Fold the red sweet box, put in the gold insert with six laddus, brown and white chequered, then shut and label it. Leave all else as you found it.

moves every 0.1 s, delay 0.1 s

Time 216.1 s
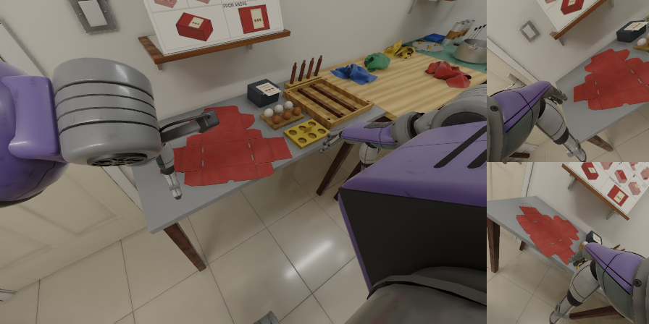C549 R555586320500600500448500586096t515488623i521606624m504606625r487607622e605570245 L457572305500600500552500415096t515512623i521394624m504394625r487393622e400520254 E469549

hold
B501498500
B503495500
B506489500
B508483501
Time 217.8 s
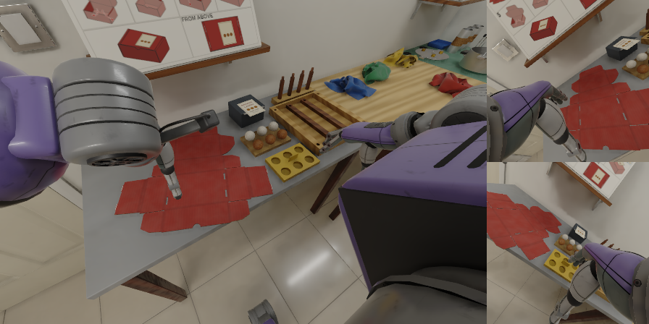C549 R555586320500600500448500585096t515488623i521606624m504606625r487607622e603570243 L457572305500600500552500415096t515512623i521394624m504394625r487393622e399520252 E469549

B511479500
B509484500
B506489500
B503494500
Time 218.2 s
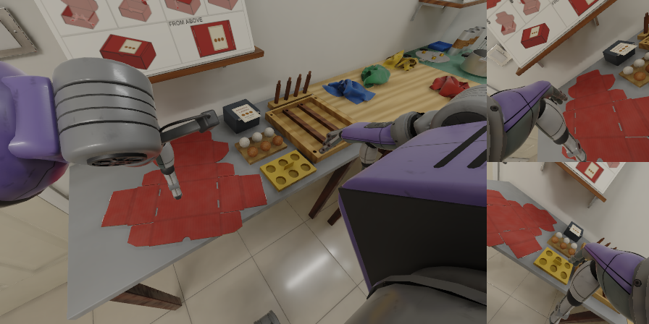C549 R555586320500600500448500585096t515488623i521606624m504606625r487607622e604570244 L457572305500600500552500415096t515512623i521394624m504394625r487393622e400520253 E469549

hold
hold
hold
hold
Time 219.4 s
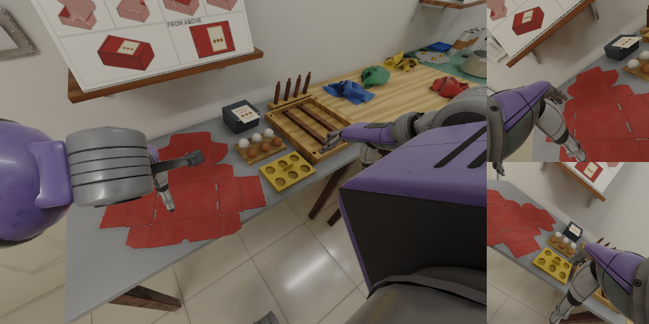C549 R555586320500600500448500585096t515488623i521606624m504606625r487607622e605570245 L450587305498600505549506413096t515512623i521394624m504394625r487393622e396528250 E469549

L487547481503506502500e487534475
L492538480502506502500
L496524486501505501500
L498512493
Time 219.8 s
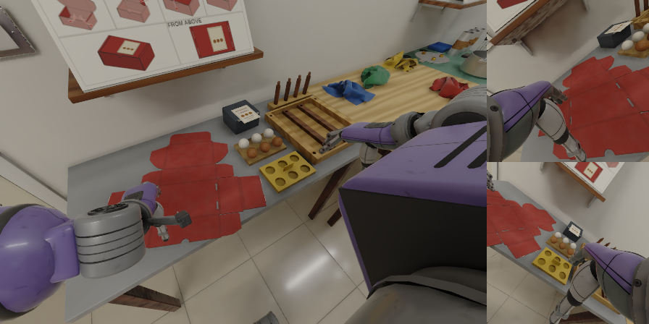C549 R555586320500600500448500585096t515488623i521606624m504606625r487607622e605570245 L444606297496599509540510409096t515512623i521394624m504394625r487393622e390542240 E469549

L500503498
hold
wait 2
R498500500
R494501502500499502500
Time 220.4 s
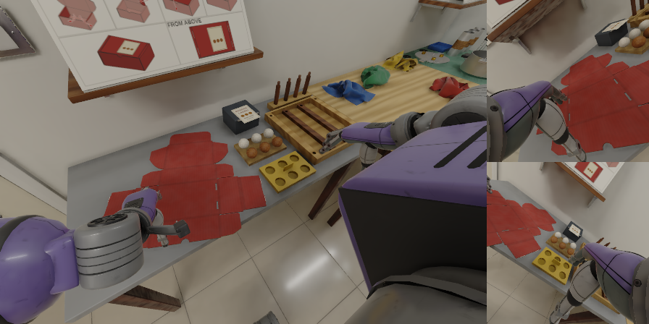C549 R555586320500600500448500586096t515488623i521606624m504606625r487607622e605570245 L444608296496599509539510409096t515512623i521394624m504394625r487393622e389544238 E469549

R489502503500497503500e497505506
R484503504500496504500e495508510
R479503505500494505500e494509513
R474503506500493507500e493510516
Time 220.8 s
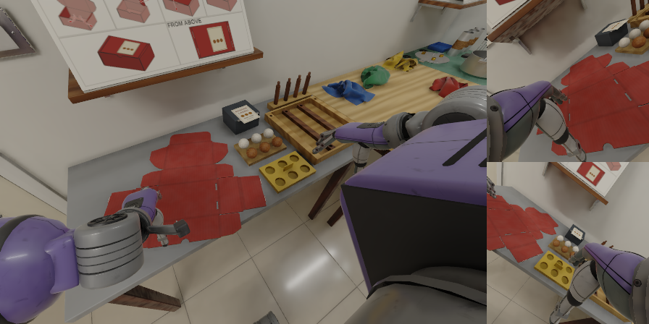C549 R550586322496600500445498584096t515488623i521606624m504606625r487607622e604572248 L444608296496599509539510409096t515512623i521394624m504394625r487393622e389544238 E469549

R468502506500492508500e492511518
R464501505500491508500e490512521
R461500505500490508500e488512524
R457500504501489508500e487511526
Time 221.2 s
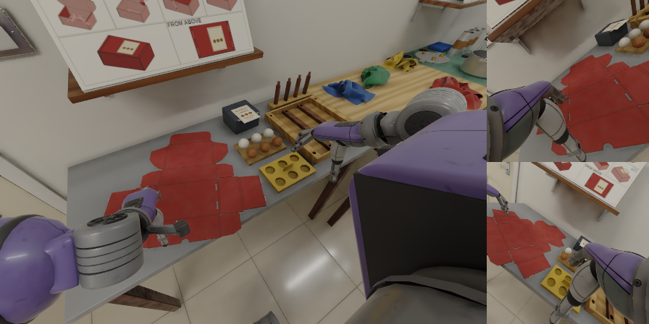C549 R536587324486599498436492576096t515488623i521606624m504606625r487607622e600576256 L444607296496599509539510409096t515512623i521394624m504394625r487393622e389544238 E469549

R453498503501487509500e485510529
R453496501501486508500e484508530
R451495499501486508500e483506532
R451494497501486507500e483503532
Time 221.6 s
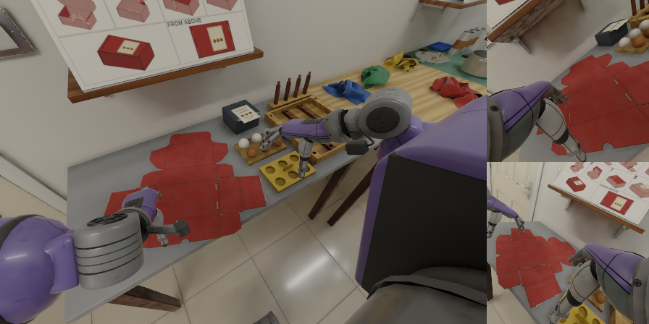C549 R516586325475597495424483563096t515488623i521606624m504606625r487607622e594580269 L444607296496599509539510409096t515512623i521394624m504394625r487393622e389544238 E469549

R451494494501485506500
R453494492502484505500
R456495491502485503500e482495533
R460496490503486502500e484489534
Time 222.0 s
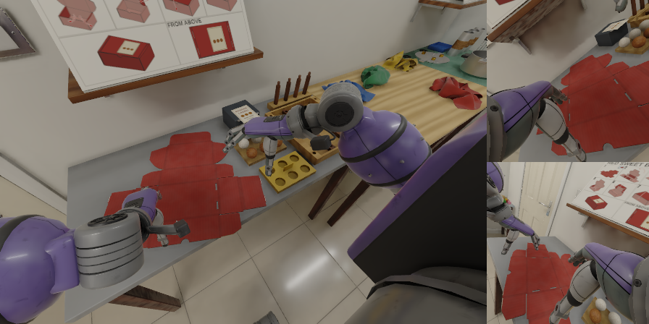C549 R495584323469595490413476544096t515488623i521606624m504606625r487607622e586581284 L444608296496599509539510409096t515512623i521394624m504394625r487393622e389544238 E469549

R464498489503486501500e486487531
R468500489503487499500e486485529
R473501491503489498500e487482527
R478504492503490497500e489480526
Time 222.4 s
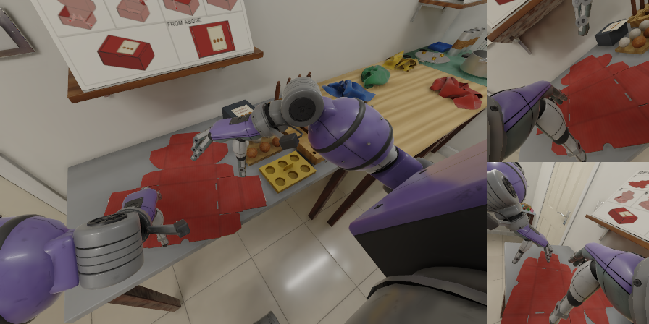C549 R479583318472595488406475524096t515488623i521606624m504606625r487607622e579575298 L444607296496599509539510409096t515512623i521394624m504394625r487393622e389544238 E469549

R483506494503491496500e491479523
R487508497504492495500e492477521
R491509499504493495500e494477518
R495510502504495495500e496477515
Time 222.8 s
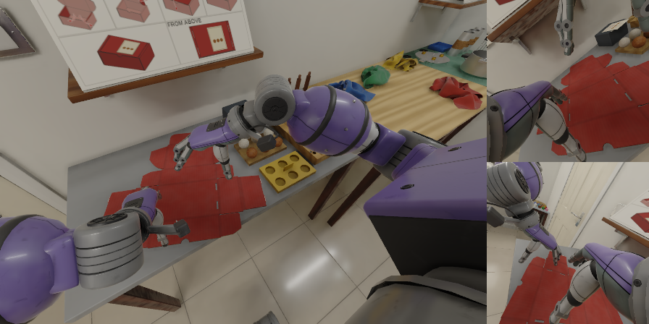C549 R471586316480597489402481510096t515488623i521606624m504606625r487607622e575566309 L444607296496599509539510409096t515512623i521394624m504394625r487393622e389544238 E469549

R498510504503496495500e498477513
R501510506503497495500e499478511
R504510508503498494500e499480509
R505509509503499495500e500482507
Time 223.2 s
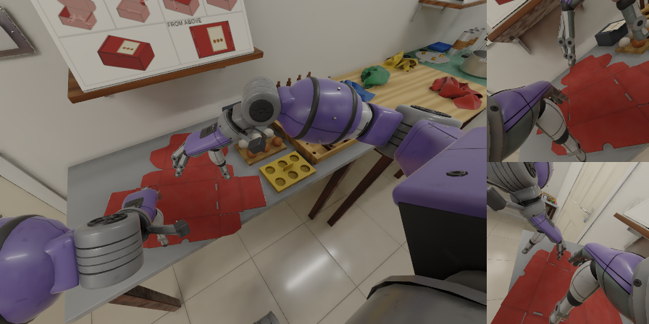C549 R471591317488599493401489502096t515488623i521606624m504606625r487607622e573556315 L444608296496599509539510409096t515512623i521394624m504394625r487393622e389544238 E469549

R506508509503500496500e501483505
R506507508502500496500e501486504
R506505508502500496500e502488503
R506505507502501497500e501490502
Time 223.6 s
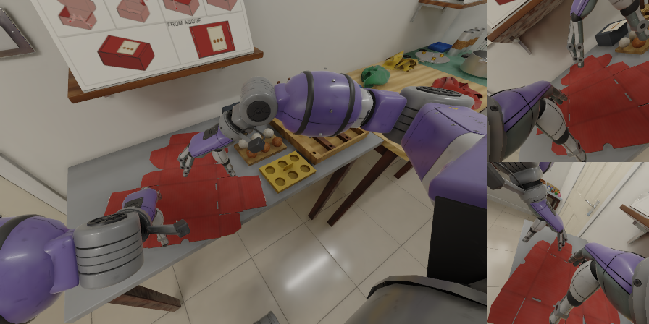C549 R473594321496600497400496501096t515488623i521606624m504606625r487607622e573549317 L444607296496599509539510409096t515512623i521394624m504394625r487393622e389544238 E469549

R505504506502501498500e501491502
R504503505501500498500e500493502
Re500496501
R501500501
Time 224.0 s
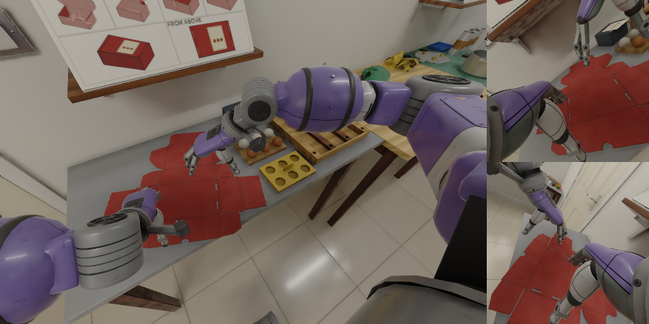C549 R476596324500600500400500502096t515488623i521606624m504606625r487607622e574545318 L444607296496599509539510409096t515512623i521394624m504394625r487393622e389544238 E469549

hold
hold
hold
E510496
E532486
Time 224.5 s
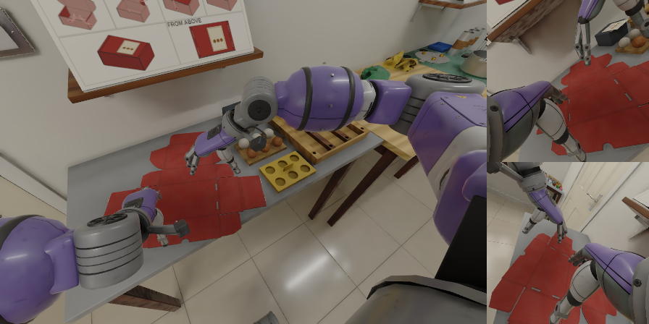C549 R476596324500600500400500502096t515488623i521606624m504606625r487607622e574545318 L444608296496599509539510409096t515512623i521394624m504394625r487393622e389544238 E469549

E556475
E565470
E551476
hold
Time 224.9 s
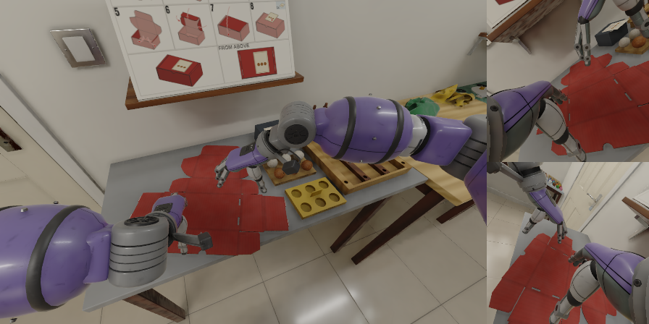C544 R497598325500600500403500523096t515488623i521606624m504606625r487607622e591547298 L460610304498599510519510402096t515512623i521394624m504394625r487393622e394546259 E481544

hold
hold
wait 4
Lm500503500
Li498500500m500520498r500513501
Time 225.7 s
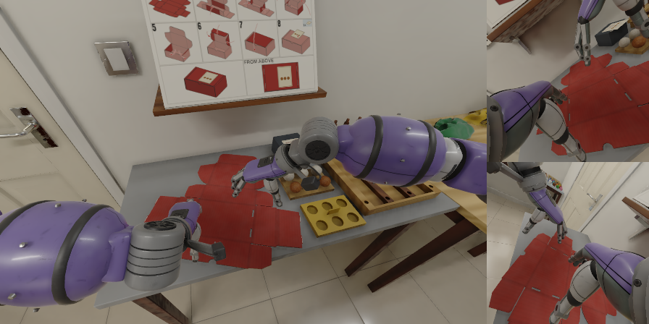C542 R504599324500600500405500530096t515488623i521606624m504606625r487607622e596547290 L465610306498599510512510401096t515512623i521394624m504394625r487393622e396547266 E485542

Li496500500m500547483r500540494
Li495500500m502556459r502561468
Lm502539454r503551451
Li498500500m502515468r503524453
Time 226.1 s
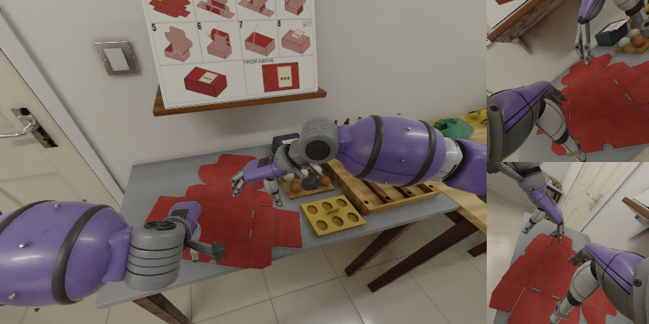C542 R504599324500600500405500530096t515488623i521606624m504606625r487607622e596547290 L465610306498599510512510401079t515512623i517394624m504441607r487436613e396547266 E485542

hold
Lm500500496
hold
Rm500497500 Lm500500499
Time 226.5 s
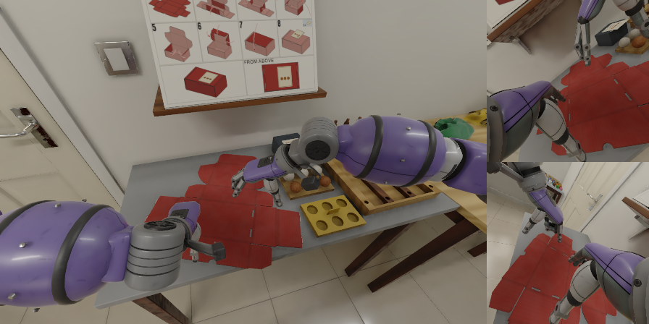C542 R504599324500600500405500530096t515488623i521606624m504606625r487607622e596547290 L465610306498599510512510401072t515512623i515394624m506456575r490460567e396547266 E485542

Ri498500500m500480498r500487501
Ri496500500m500453483r500460494
Ri495500500m502444459r502439468
Rm503461454r503450451
Ri498500500m502485468r503476453
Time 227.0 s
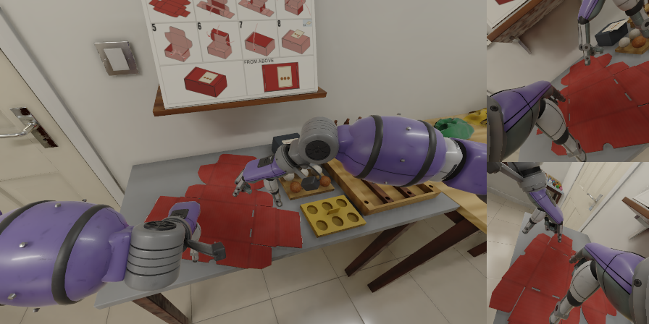C542 R504599324500600500405500530079t515488623i517606624m504559607r487564613e596547290 L465610306498599510512510401072t515512623i515394624m506456574r490460566e396547266 E485542

hold
Rm500500496r500500491
R500501501r500500498 Lt500499500i500501500
R497513504500499500500m500500499r500500499 L509508498502499500500t500494502i500506502
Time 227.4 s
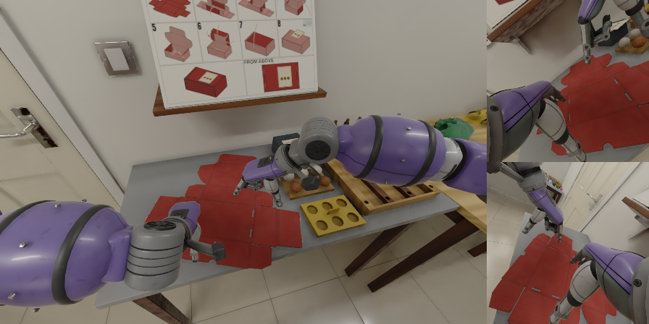C542 R504599324500600500405500530072t515488623i515605624m506544575r490540567e596547290 L465610306498599510512510401072t515512623i515394624m506456574r490460566e396547266 E485542

R493529508500497500500 L521518495503498500500t500488501i500511501
R492539511500495501500 L528525494504497500500t500486500i500515498
R492541513501494501500 L530526494504496501500t500489498i500512496e534529515
R492539512501495501500 L529525493504496501500t500491493i500510489e535527512
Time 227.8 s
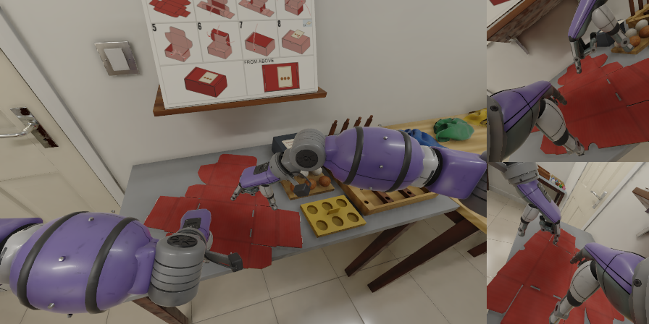C542 R501610327499600500403500526072t515488623i515606624m506544574r490540566e592552292 L473617305498599514515514402054t515501625i515407625m506456574r490460566e404555269 E485542

R491539512501495501500 L529525493504497500500t500489486i500511484e534527508
R493529508501496500500 L521518494503498500500t501490485i500504493
R498511504 L508506498t500496491i501503493
Lt499499498i500500499
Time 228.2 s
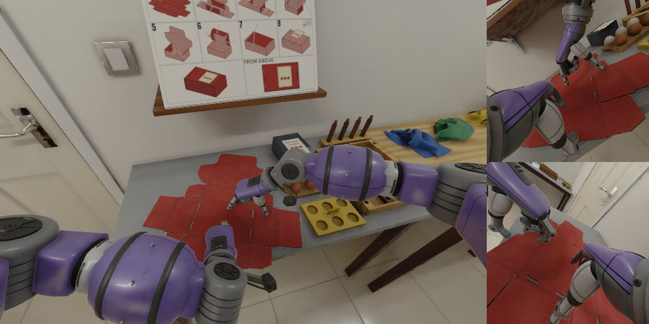C542 R498625332499600500402499518072t515488623i515606624m506544574r490540566e585560294 L484626302497598519519519404033t516487612i516421610m506456574r490460566e417565273 E485542

Lt499494500i500507497m500500498r500500498
Lt500499500i500501500m500501500r500500499
R500500500 Lt501493498i501506498m500500499r500500498
Lt501502498i500498499m500500501r500500501
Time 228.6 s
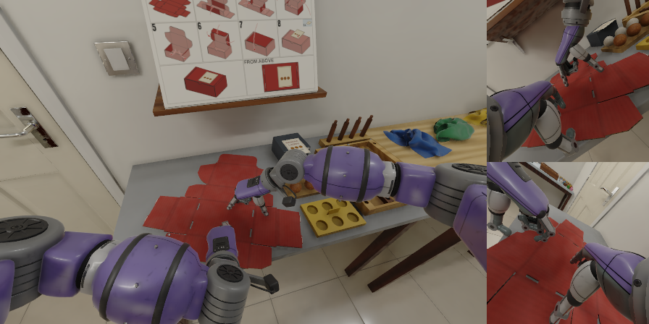C542 R498625332499600501402499518072t515488623i515606624m506544574r490540566e585560295 L484627302497598519519519404027t515482609i516425609m506456573r490460565e418566273 E485542

R500505500
R500512500
R500514499 Li500498500
R500511499
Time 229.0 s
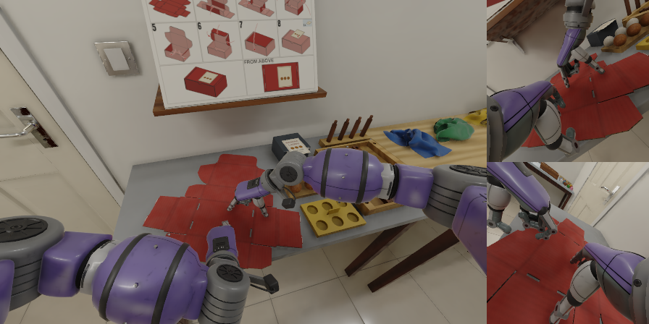C542 R498629332499600501402499518072t515488623i515606624m506544574r490540566e584561294 L484627302497598519519519404029t516484607i516423607m506456574r490460566e418566273 E485542

R501509500
R501507500
R500505500499498500500t501503501 L500501501
R498505501499497501500t500504501
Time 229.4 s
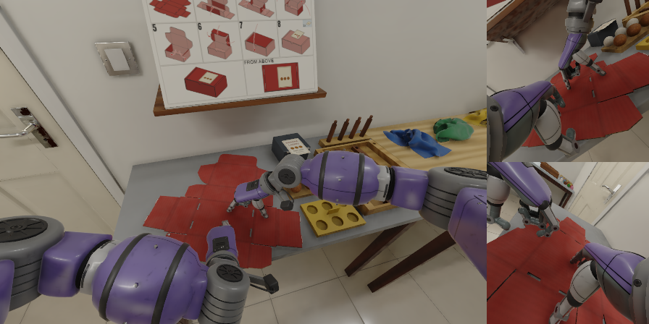C542 R497629333499600501402499518074t515485622i515605624m506544574r490540566e583562295 L484627302497598519519519404030t516484607i516422607m506456574r490460566e418566274 E485542

R495504503500495501500
R491504504500493500500
R488503505500491500500t497507502i500502499
R487503506500490500500
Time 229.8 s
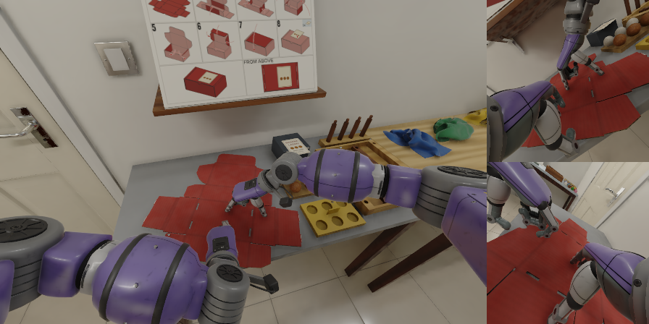C542 R495629334499600501401499512075t517484622i515605624m506544574r490540566e580562296 L484627302496598519519519404030t516484607i516422607m506456574r490460566e417566273 E485542

R486503506500489501500t497508502
R486503506500489501500
R486503506500490500500t498509503i501499501
R486503505500490500500
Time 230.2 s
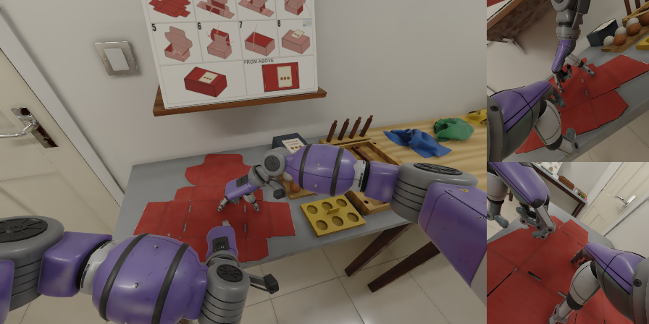C542 R490629336499600500400499497075t516485622i515607623m506544574r490540566e573564300 L484627302496598519519519404030t516484607i516422607m506456574r490460566e418566273 E485542

R487503505500491501500t498509503i501498501
R488503504500492501500
R490503503500493501500t497509502i501498501
R493503502500495501500
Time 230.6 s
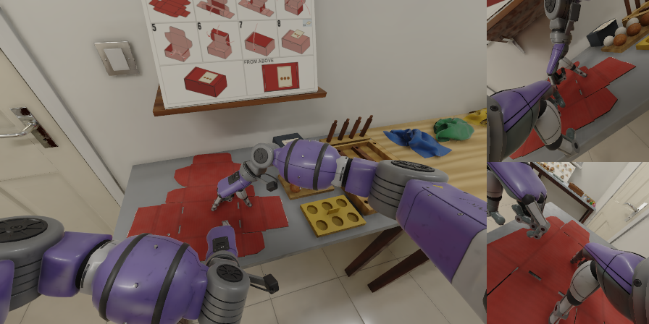C542 R484629339499600500401499484074t516487623i515606623m506544574r490540566e565565302 L484627302496598519519519404030t516484607i516422607m506456574r490460566e418566273 E485542

R496503501500497501500t497509502
Ri501498501
Rt498508503
hold
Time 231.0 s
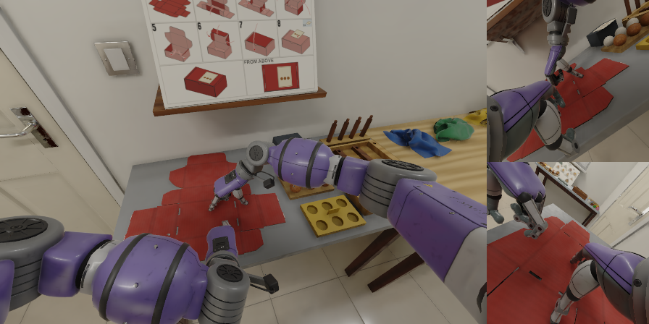C542 R483629339499600500402499480071t515489622i515606624m506544574r490540566e562565303 L484627302497598519519519404030t516484607i516422607m506456574r490460566e417566273 E485542

hold
Ri500498500
R499504500499499499500t499508502
hold
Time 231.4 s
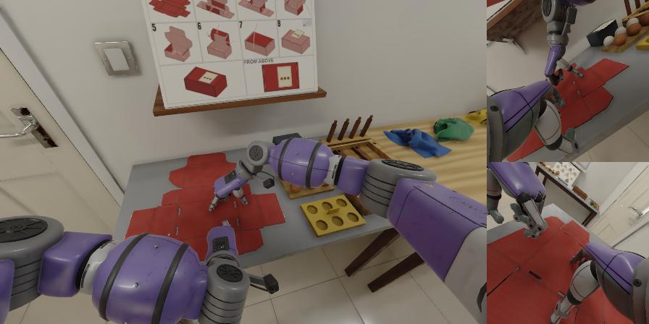C542 R482629339499600501402499480072t514488623i516606624m506544574r490540566e562565303 L484627302497598519519519404030t516484607i516422607m506456574r490460566e417566273 E485542

R499504499500497500500
R498505498500495500500t499507502
R497505498499494500500i500497501
R497504497499494500500i501495502
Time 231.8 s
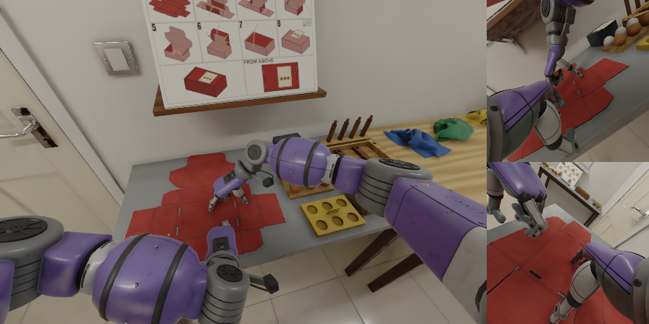C542 R482629339500600500403500477072t516488623i515606623m506544574r490540566e561565304 L484627302497598519519519404030t516484607i516422607m506456574r490460566e417566273 E485542

R498504498500495500500i502494502
R498504498500496500500i502492503
Rt497507502i502492503
Ri503492503
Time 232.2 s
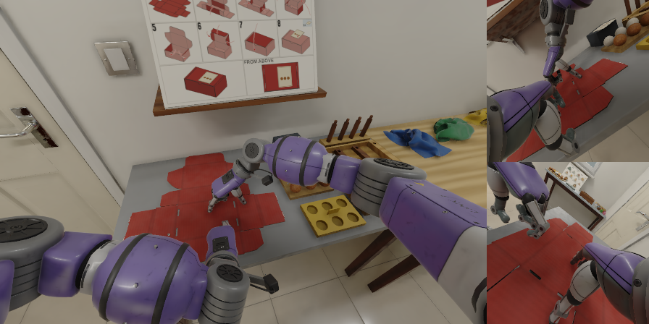C542 R481629339500600500404500471070t516488623i514603624m506544574r490540566e559565304 L484627302497598519519519404030t516484607i516422607m506456574r490460566e417566273 E485542

Ri503492502
hold
Ri503494501
R501510499500499498500t498505501
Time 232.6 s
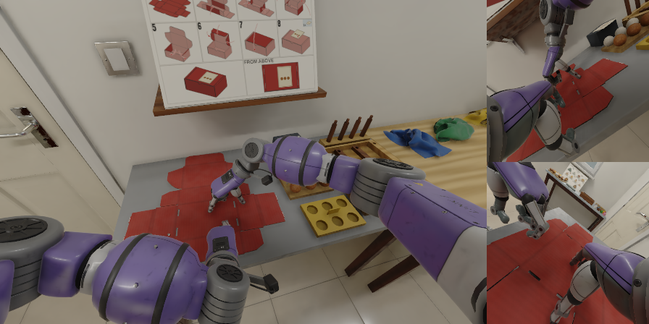C542 R481629339499600500404499471068t515489623i514601625m506544574r490540566e559565304 L484627302497598519519519404030t516484607i516422607m506456574r490460566e418566273 E485542

R501516499500499497500i503493502
R501518498t498504501
Ri502491502
Ri502491502
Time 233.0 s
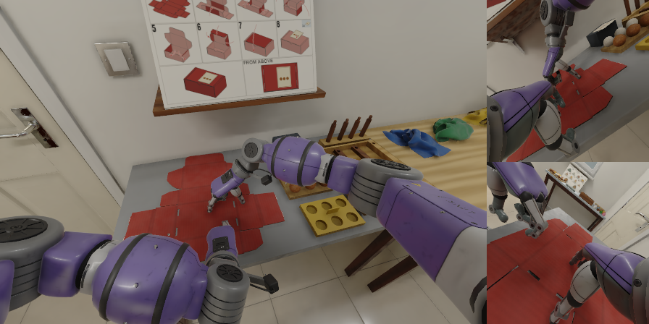C542 R480629340498600500404499471069t515489623i516601625m506544574r490540566e557566305 L484627303496598519519520404030t516484607i516422607m506456574r490460566e417566274 E485542

Ri502491502
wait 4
B500501499
R503517498501498495500 L501501502500499500500 B500504497
R504517498501497495500 L502501502500498500500 B501507494
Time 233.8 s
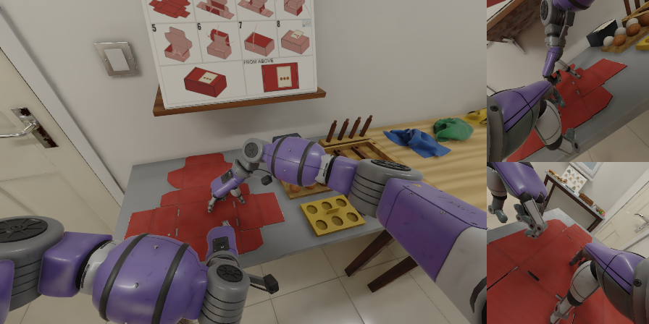C542 R480629339498600500404498471069t515487623i516600625m506544574r490540566e558566304 L484627302496598519519520404030t516484607i516422607m506456574r490460566e417566274 E485542

R504518498500497495500 L503500502500498500500 B501510491
R504518498500497495500 L503500502500498500500 B501512488
R504517498501496495500 L504501502500498500500 B501513487
R504517499501496495500 L504501503500497500500 B502514487
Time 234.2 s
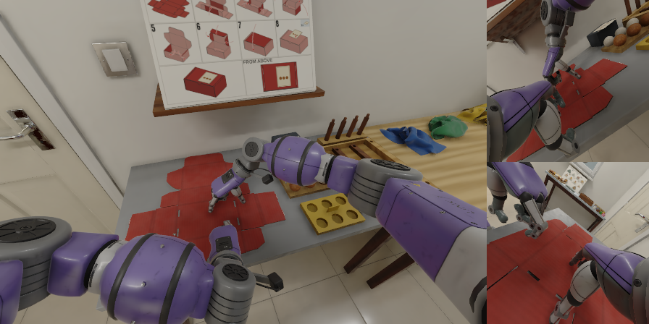C542 R481629339498600500405498468069t515488623i515600625m506544574r490540566e557566304 L486627303496598519522520404030t516484607i516422607m506456574r490460566e420567274 E485542

R504518499500496495500 L504500503500497500500 B502513487
R504518499500496495500 L505500503500498500500 B501513488
L504501502500498500500 B501511490
R503517498501498496500 L502501502 B501508492
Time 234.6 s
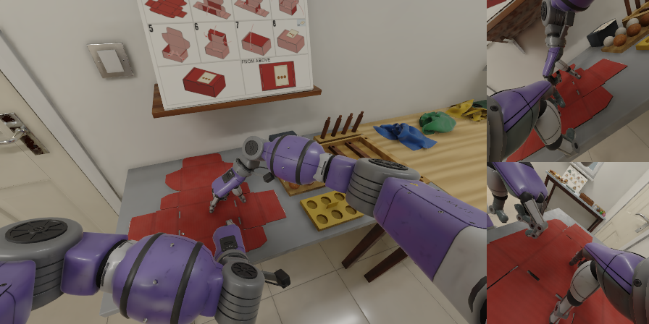C542 R481629340498600499407498464069t516488623i516600625m506544574r490540566e556566305 L488627303495598519525520405030t516484607i516422607m506456574r490460566e423569275 E485542

R503518498501498496500 L501500502499499500500 B501505494
R503517498501498495500 L501500502
hold
Rt497505501i501491502
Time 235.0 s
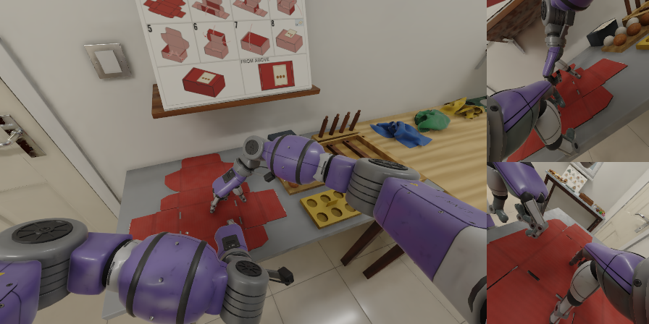C542 R482629340498600500407498463069t515488623i516600625m506544574r490540566e557566305 L489627303495598519527519406030t516484607i516422607m506456574r490460566e424569275 E485542

hold
hold
hold
Rt498504501
hold
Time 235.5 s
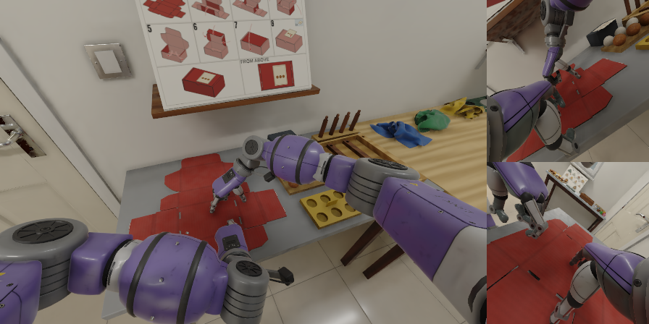C542 R482629340498600500407498462069t515488623i515601625m506544574r490540566e556566305 L489627303495598519527519406030t516484607i516422607m506456574r490460566e424569275 E485542

L495506503497503499500
Ri502491502 L490513505495508499500
L491514505495507499500
L496511504496503499500
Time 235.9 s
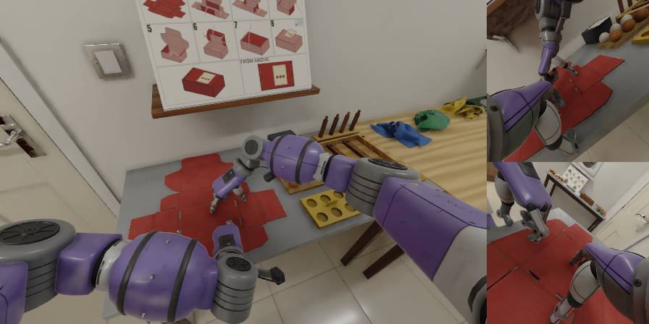C542 R482629340498600500407498462069t515488623i515601625m506544574r490540566e556566305 L486630304496599515521515403030t516484607i516422607m506456574r490460566e421568274 E485542

Rt498504501 L499508503498500499500
hold
L499502501
Ri503491502 L499502501
hold
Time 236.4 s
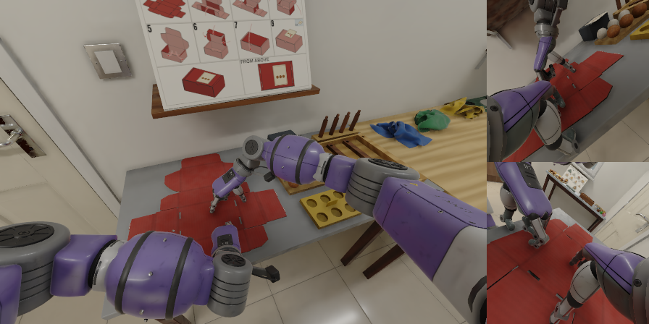C542 R482629340498600500407498462069t515488623i515601625m506544574r490540566e556566305 L486632305498599512520512403030t516484607i516422607m506456574r490460566e419569273 E485542

hold
L499502502
L499501504501500500500t499500500
L498501506
Rt498503500 L498501506
L498501506
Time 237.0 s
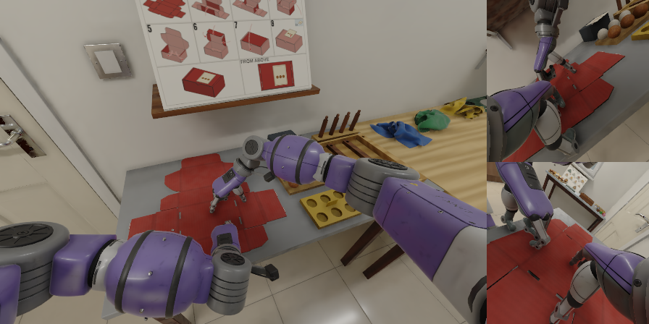C542 R482629340498600500407498463069t515488623i515601625m506544574r490540566e556566305 L486632306498599513520513403030t516484607i516422607m506456574r490460566e419568273 E485542

L498501506
Rt498504501 L498501505
Rt498504501
Rt498505501
hold
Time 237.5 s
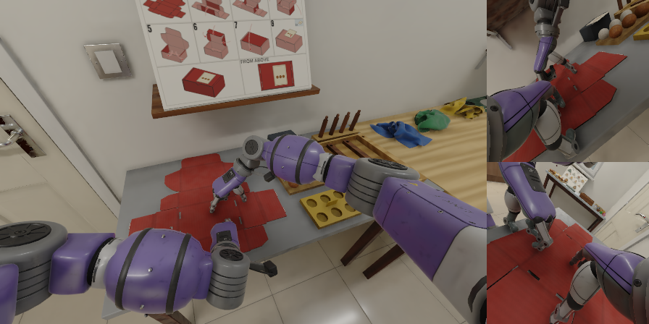C542 R482629340498600500407499463069t515488623i516601625m506544574r490540566e556566305 L485632307498599513520513403031t516485607i516422607m506456574r490460566e418568273 E485542

hold
Rt498504500 L498502505
L498501507t501498499
Ri502490503 L498497507502500501500
L498492506504500501500
Rt499505501 L498488507506500501500
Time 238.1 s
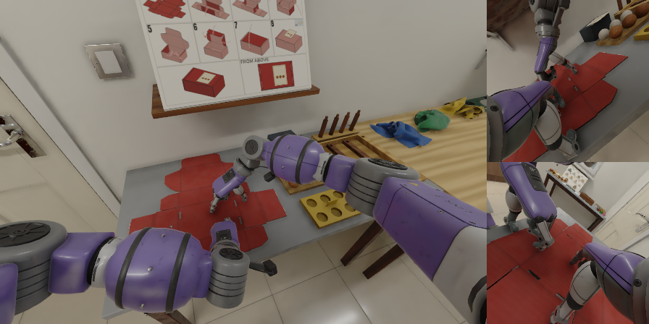C542 R482629340499600500407499463069t515488622i515601625m506544574r490540566e556565305 L485632308497599514519514403032t516486608i516422607m506456574r490460566e418568273 E485542

Ri502490502 L498485508506499501500t500496498e500492504
L498484510505499501500e500491505
R502518498 L497484512505500501500t499495497e499491505
Rt501505501 L497487509504500501500t499498499
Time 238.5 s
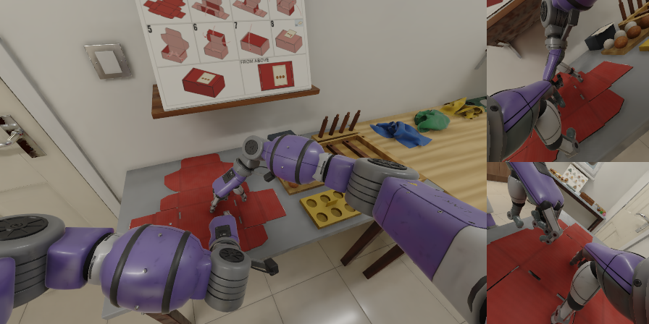C542 R482629340499600500407499462069t514488622i515601625m506544574r490540566e556565305 L485625310496598521520522404029t517483607i516422607m506456574r490460566e418566274 E485542

L498488507504500501500t500501500
L500489499t500502501
R502517497t501504501 L500491490499500500500t500502501
L488505480497500499500
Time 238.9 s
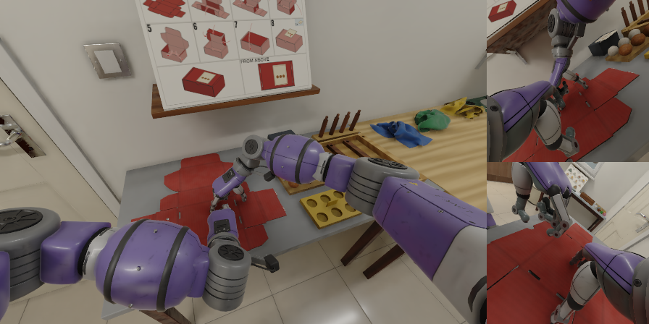C542 R482629340499600500407499462069t514489622i515602625m506544574r490540566e556565305 L484619311495597526519526405029t516483607i516422607m506456574r490460566e418563275 E485542

L476518474496500499500e478505485
L481516482e484502489
Rt501504501 L492507494
hold
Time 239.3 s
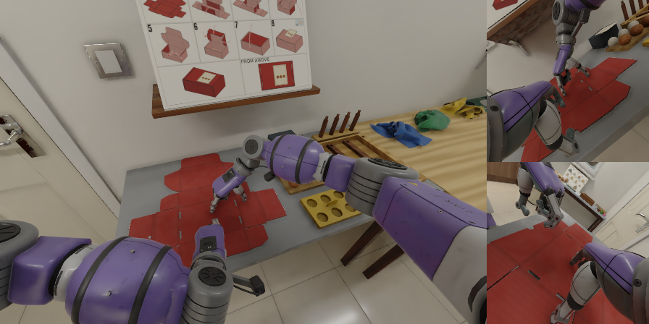C542 R482629340499600500407499462069t514488622i515601625m506544574r490540566e556565305 L478624302496597522519523404030t516484607i516422607m506456574r490460566e411564271 E485542

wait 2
Rt502504501
hold
L499501503
hold
